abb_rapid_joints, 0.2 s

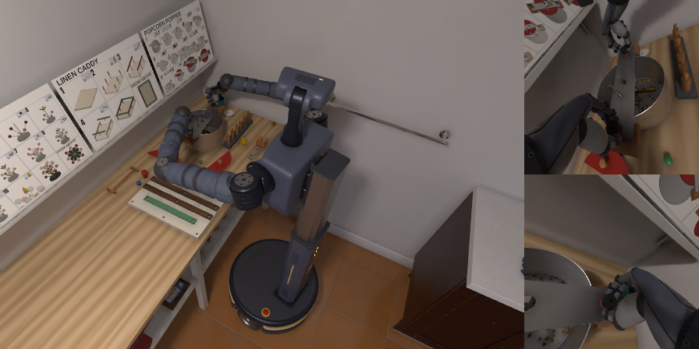R joints 73 41 -70 76 49 -69 48, 700 -284 1002, 0 0 -100, 98 -21 0, 20, tips 14 30 124, 24 65 125, 5 65 124, -10 41 58, -21 40 53. L joints 79 16 -80 75 67 -58 18, 634 -37 1001, 0 0 -100, -73 68 0, 20, tips 15 -28 124, 25 -63 125, 6 -63 125, -10 -41 57, -21 -41 52. Torso joints 742. Base. Camera -334 761 2090, 36 -56 -75, -79 -60 7
T_ROB_R: MoveAbsJ [73.3,40.7,-70.1,75.8,48.9,-69.2,48.5], vmax, fine, tool0;
T_ROB_R: g_MoveTo 20.1;
T_ROB_R: Set_thumb [14.3,29.9,123.7];
T_ROB_R: Set_index [23.9,65.4,124.8];
T_ROB_R: Set_middle [5.3,64.5,124.3];
T_ROB_R: Set_ring [-9.6,40.6,57.8];
T_ROB_R: Set_little [-21.3,40.0,52.6];
T_ROB_L: MoveAbsJ [78.7,16.0,-80.5,75.4,66.7,-58.0,18.3], vmax, fine, tool0;
T_ROB_L: g_MoveTo 20.1;
T_ROB_L: Set_thumb [14.6,-28.3,124.1];
T_ROB_L: Set_index [24.8,-63.5,125.3];
T_ROB_L: Set_middle [5.7,-63.4,125.2];
T_ROB_L: Set_ring [-10.1,-40.6,57.2];
T_ROB_L: Set_little [-21.5,-40.7,52.0];
Set_torso [742.4];
Set_base [0.0,0.0,0.0];

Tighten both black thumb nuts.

T_ROB_R: MoveAbsJ [74.1,35.0,-70.5,72.7,40.2,-82.0,69.2], vmax, fine, tool0;
T_ROB_R: g_MoveTo 5.1;
T_ROB_R: Set_thumb [18.1,56.9,113.0];
T_ROB_R: Set_index [21.5,51.1,120.4];
T_ROB_R: Set_middle [5.1,53.1,119.3];
T_ROB_R: Set_ring [-10.1,41.4,56.6];
T_ROB_R: Set_little [-21.1,40.4,52.2];
T_ROB_L: MoveAbsJ [77.4,14.4,-76.2,66.6,83.9,-58.7,-15.9], vmax, fine, tool0;
T_ROB_L: g_MoveTo 5.3;
T_ROB_L: Set_thumb [17.4,-57.6,112.7];
T_ROB_L: Set_index [21.8,-48.0,119.5];
T_ROB_L: Set_middle [5.3,-49.3,119.0];
T_ROB_L: Set_ring [-10.2,-41.2,56.6];
T_ROB_L: Set_little [-21.5,-41.7,51.0];
